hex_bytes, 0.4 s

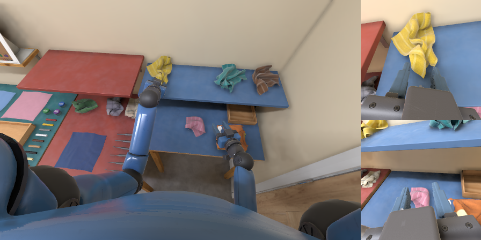R 193 670 372, -23 34 91, 97 0 24, 45. L -112 580 572, 4 49 87, 94 29 -21, 43. Base. Camera 1754, 0 86 52, 100 0 0

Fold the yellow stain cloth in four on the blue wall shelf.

8008008008008008008617DE8138B780E83F8338BA800800800
